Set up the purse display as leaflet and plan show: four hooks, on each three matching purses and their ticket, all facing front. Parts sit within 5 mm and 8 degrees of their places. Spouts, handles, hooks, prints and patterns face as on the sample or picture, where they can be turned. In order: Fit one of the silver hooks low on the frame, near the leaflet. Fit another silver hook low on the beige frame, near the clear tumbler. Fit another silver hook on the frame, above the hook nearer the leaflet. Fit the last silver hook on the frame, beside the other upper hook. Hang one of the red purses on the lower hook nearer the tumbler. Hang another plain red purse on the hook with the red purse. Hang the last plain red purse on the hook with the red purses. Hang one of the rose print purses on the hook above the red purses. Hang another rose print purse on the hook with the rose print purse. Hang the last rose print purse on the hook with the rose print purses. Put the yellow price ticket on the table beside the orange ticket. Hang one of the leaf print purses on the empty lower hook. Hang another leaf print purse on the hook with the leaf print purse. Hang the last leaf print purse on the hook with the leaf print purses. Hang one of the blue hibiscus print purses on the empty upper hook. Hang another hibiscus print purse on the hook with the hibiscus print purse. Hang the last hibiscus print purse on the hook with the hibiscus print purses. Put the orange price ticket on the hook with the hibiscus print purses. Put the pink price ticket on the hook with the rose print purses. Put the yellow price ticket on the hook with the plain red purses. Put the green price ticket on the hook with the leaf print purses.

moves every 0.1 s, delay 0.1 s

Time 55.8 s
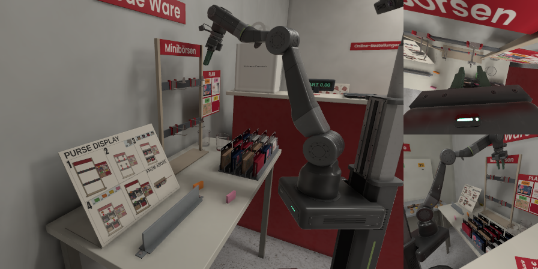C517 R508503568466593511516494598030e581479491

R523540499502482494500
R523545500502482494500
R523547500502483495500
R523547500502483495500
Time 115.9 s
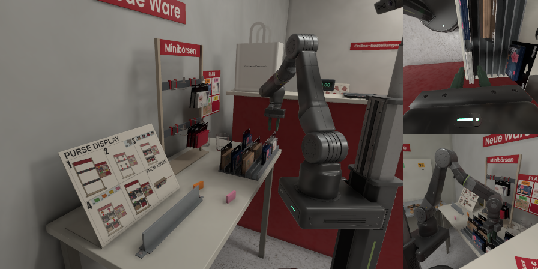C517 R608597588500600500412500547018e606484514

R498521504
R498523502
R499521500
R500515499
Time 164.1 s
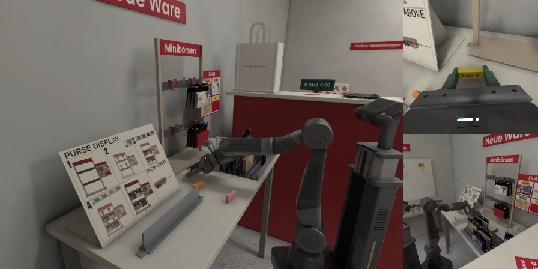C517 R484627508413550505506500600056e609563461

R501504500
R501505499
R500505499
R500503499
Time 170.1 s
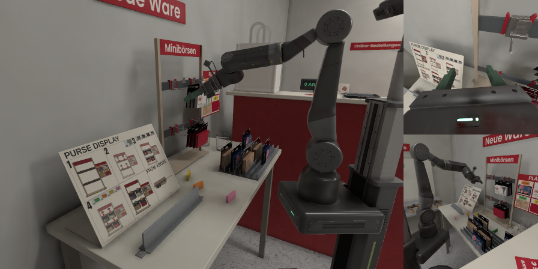C517 R484537508413550505506500600074e609470461

R500493499e499493500
hold
hold
hold
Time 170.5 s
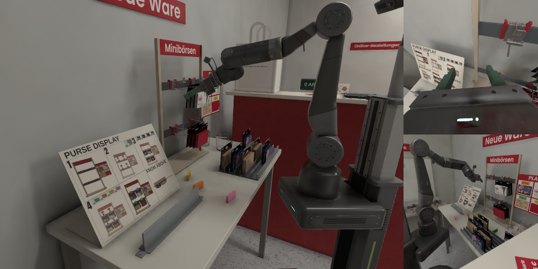C517 R484535508413550505506500600074e609468461

hold
R504502501501498498460
R507507503502496496460
R512515506504493493460
R517522508505490490500
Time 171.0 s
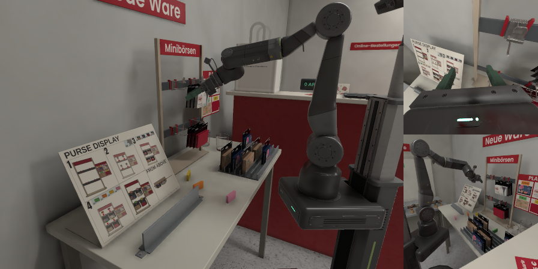C517 R487539509416555502500496600072e608468462

R520525510506488488460
R520526511507487488480
R521526511507487488500
R521526511507487488500
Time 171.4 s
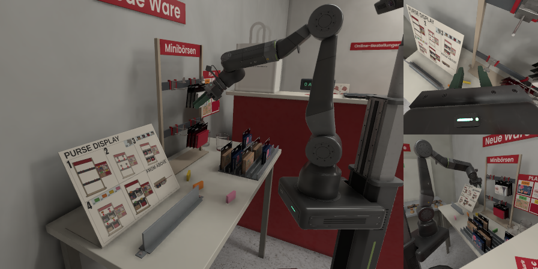C517 R496550514428569493479489597030e604469465

R521526510507487488500
R521526510507488488500
R521526511507488488500
R522526511507488487500
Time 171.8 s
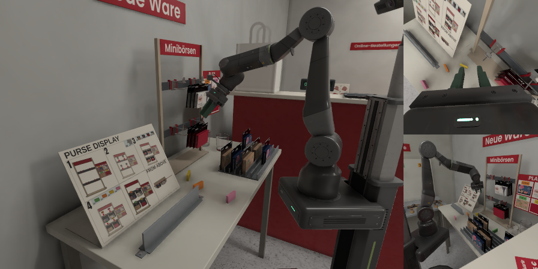C517 R505562519443582488459484590030e598470470

R522526511507487487500
R522525512507487488500
R522525512507488488500
R522525512507488488500
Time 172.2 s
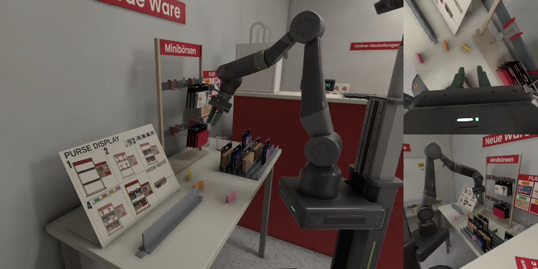C517 R514573525462592488440485578030e593472474

R522525512507487488500
R522525512507487488500
R522525512507488487500
R521524512507488488500
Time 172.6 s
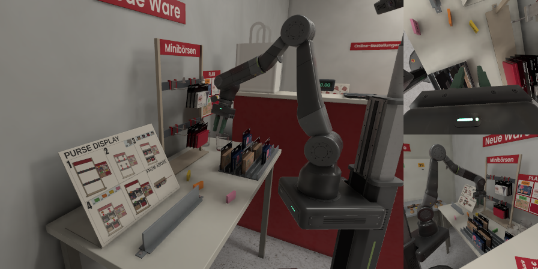C517 R524585530482598492423491564030e586474479

R521523512507488488500
R520521511506489489500
R515516508505492492500
R509509505503495495500
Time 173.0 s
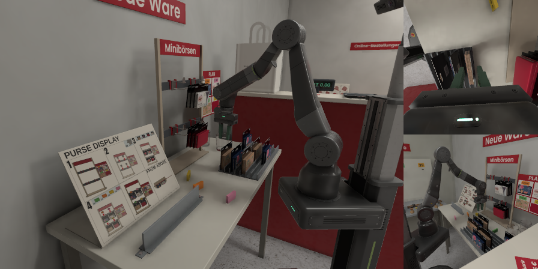C517 R532594535498600499413499550030e581477483

R505503502502497498500
hold
R501499498500500500500
hold
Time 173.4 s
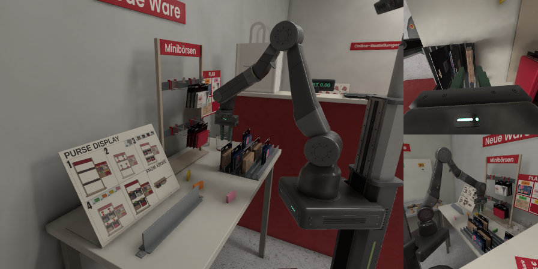C517 R533595536500600500412500547030e580477483

R500500499500500500488
R500504501
R499508502
R499515503
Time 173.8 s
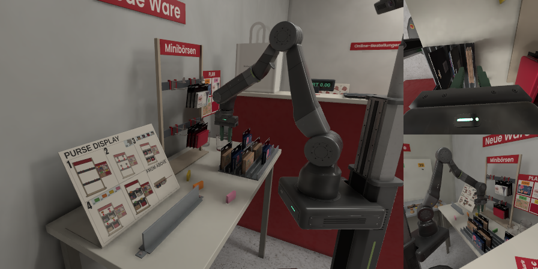C517 R532597537500600500412500547018e579478484

R498521503
R499523502
R500521500
R501514499
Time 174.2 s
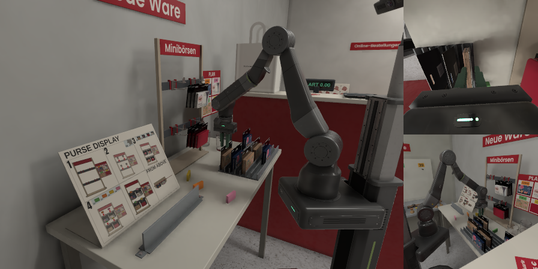C517 R532607538500600500412500547018e573481488

R501508499
hold
R501501499
R501500499500500500482
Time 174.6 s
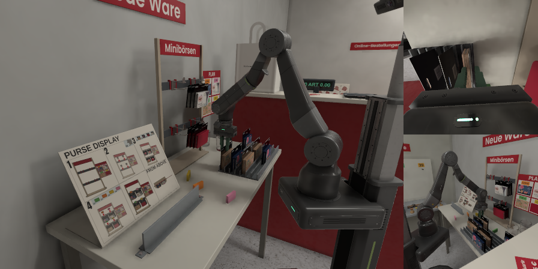C517 R532609538500600500412500547018e572482489

hold
hold
hold
hold
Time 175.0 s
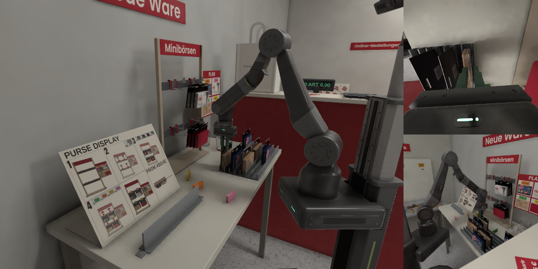C517 R532609538500600500412500547001e572482489

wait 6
R501499498
hold
hold
hold
R501495499
R501490499
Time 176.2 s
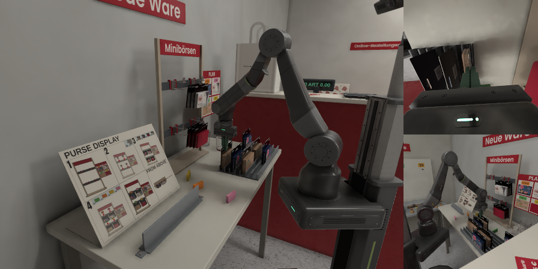C517 R532609538500600500412500547001e572482489

R501483499
R499478498
R491477495501500502500
R481479492502500504500
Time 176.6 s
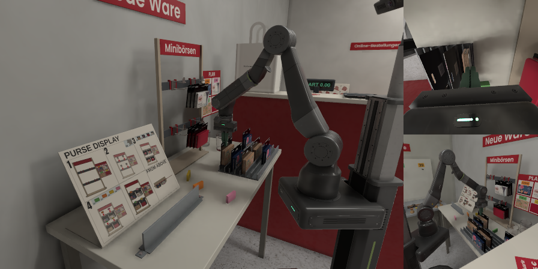C517 R530600537499600501412499547001e576479485

R469482487503500506500
R460485484504500507500
R456486482505501508500
R455486481505501509500
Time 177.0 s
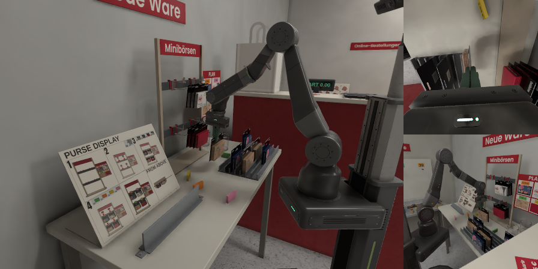C517 R514594531489599506413487548001e575478479

R455486481505500509500
R455486482505499509500
R456486482504500509500
R460487483504500508500
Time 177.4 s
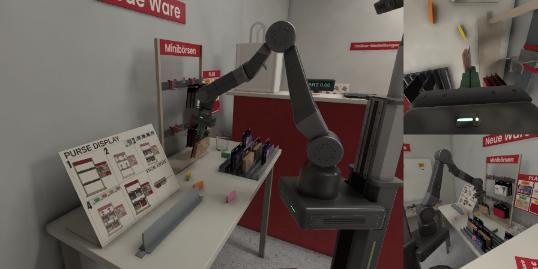C517 R494588523477596513416473546001e572479474

R471490487503500506500
R482494492502500504500
R493497497
R499498499
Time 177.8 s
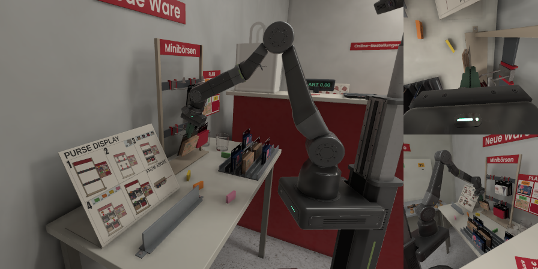C517 R484585519471594517417467545001e569480472

R501498499500500501500
R501499499
hold
hold
hold
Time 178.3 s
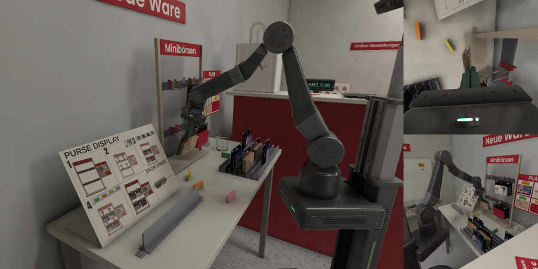C517 R484585519470594517418466545001e569479472

R502499500
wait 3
R500499500
R498500501
R496501503
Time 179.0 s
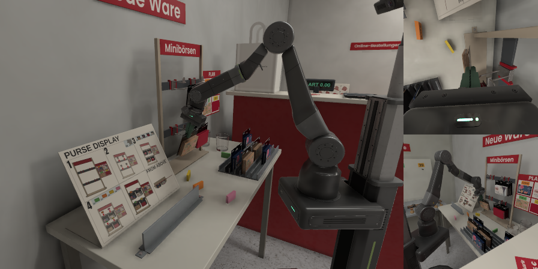C517 R484585520470594517418466545001e569480472

R493502504
R492502504
R493504504
R493504504
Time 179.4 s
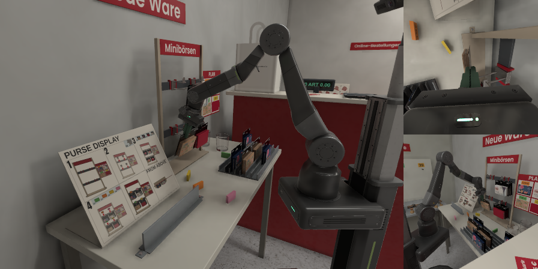C517 R480587522470594516418466545001e565482474

R493504504
R493504504
R493502504
R495501503
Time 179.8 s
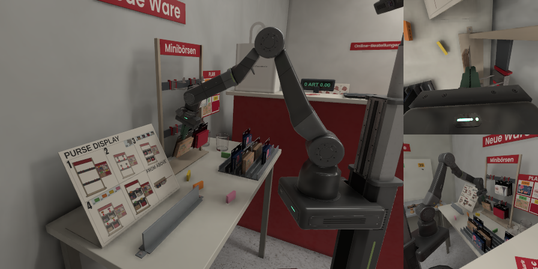C517 R477589524470594516418466545001e562484475

R497501502
hold
hold
hold
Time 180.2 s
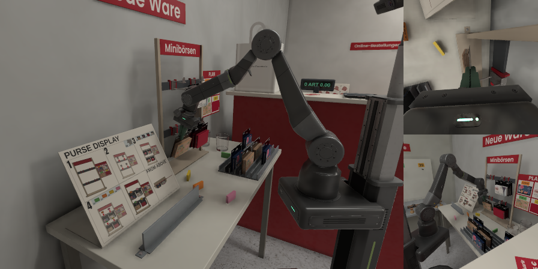C517 R475589525470594516418466545001e561485476

R501499499500500500513
hold
hold
hold
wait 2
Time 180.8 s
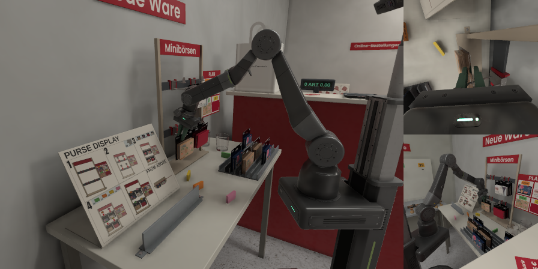C517 R475589525470594516418466545014e561485476

hold
R501496497
R502491494
R503485490
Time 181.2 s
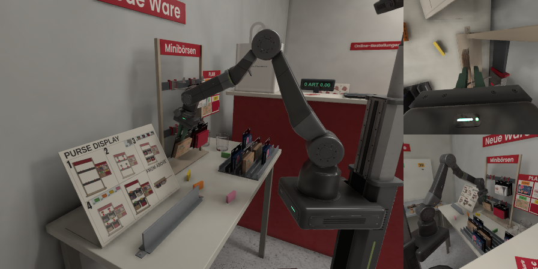C517 R475589524470594516418466545014e562484475

R504481488
R511482487
R520485490500500499516
R531490499499500498500
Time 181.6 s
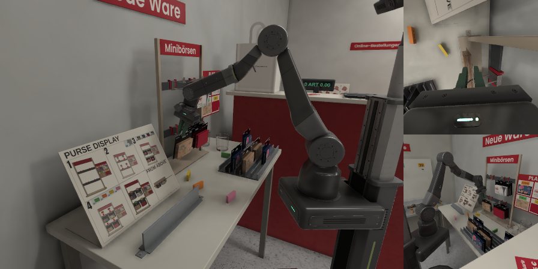C517 R478582519470594516417466545014e568480472

R541496508498500497500
R547499515498500496500
R549500520498500496500
R549501521498500496500
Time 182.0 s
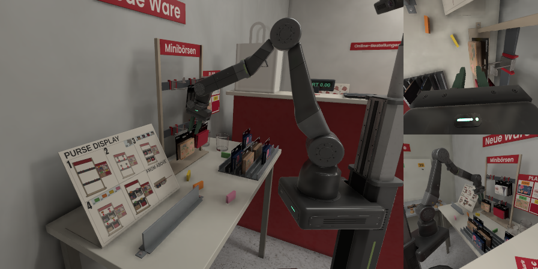C517 R496580524475596514416471546030e579475473

R549503521498500495500
R549506520498500495500
R549508520498500495500
R548509520498500495500
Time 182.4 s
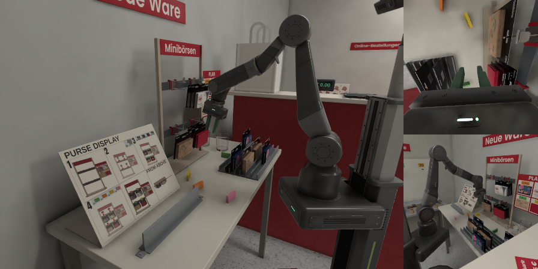C517 R518582533481598511414478547030e587473475

R548509520498500495500
R548510520498500495500
R548510520498500495500
R548510520497500495500
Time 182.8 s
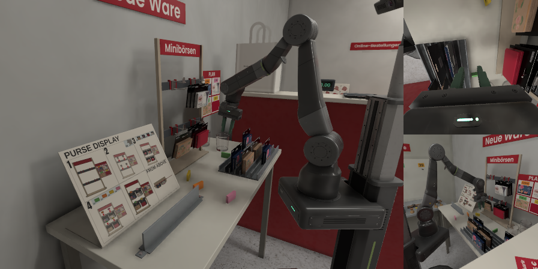C517 R539587542488599507413486547030e591473480

R548510520498500495500
R548510519498500495500
R548510519498500495500
R546510519498500496500
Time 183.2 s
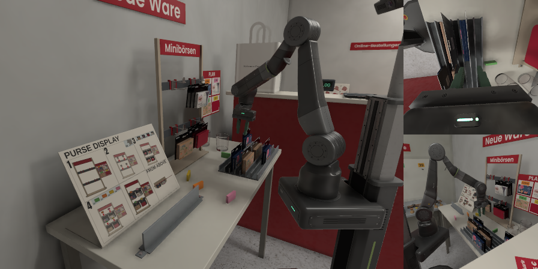C517 R560591551494600503412494547030e595474486

R543509518498500496500
R532506513499500496500
R520503508
R509501503
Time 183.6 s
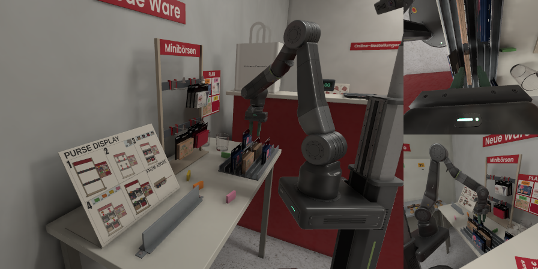C517 R576595558499600500412499547030e597475491

hold
hold
hold
R500500499
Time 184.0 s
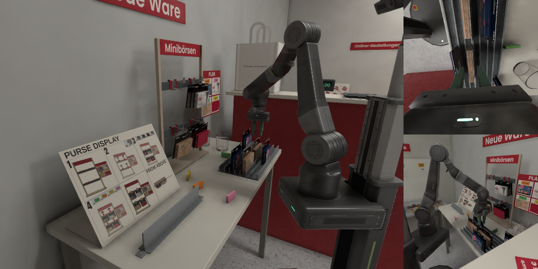C517 R577595559500600500412500548030e597475492

hold
R499500498
hold
R499500499
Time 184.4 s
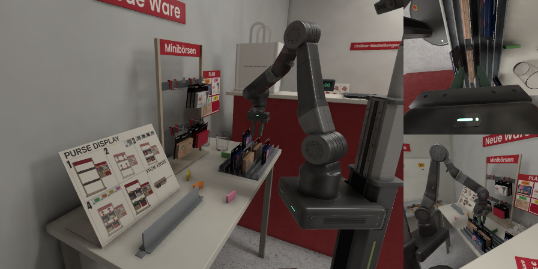C517 R577595558500600500412500548030e597475492

hold
hold
hold
hold
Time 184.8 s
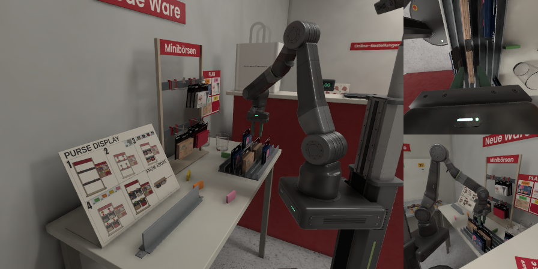C517 R577595559500600500412500548030e597475492

hold
hold
hold
hold
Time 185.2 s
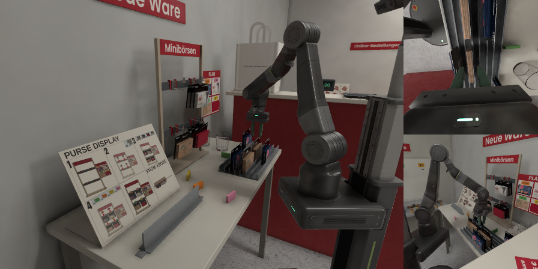C517 R577595559500600500412500548030e597475492

R500500499500500500488
R500504500
R499508502
R498515504
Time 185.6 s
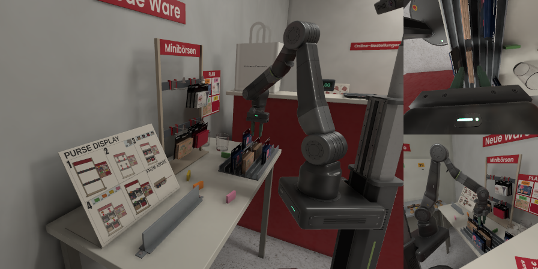C517 R577597559500600500412500548024e596476493

R498521504
R499523501
R500520499
R500514499500500500500
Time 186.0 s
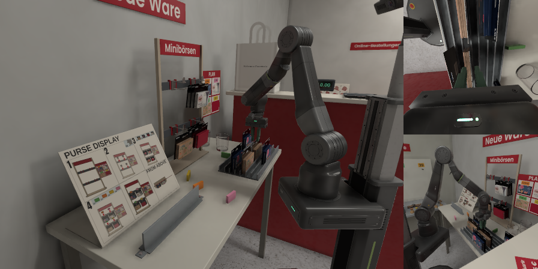C517 R576606560500600500412500548018e592479500

R500509499
R500504499
hold
hold
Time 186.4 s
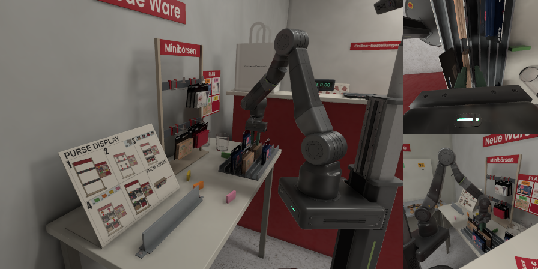C517 R576609560500600500412500548018e591480502

R500500499500500500482
hold
hold
hold
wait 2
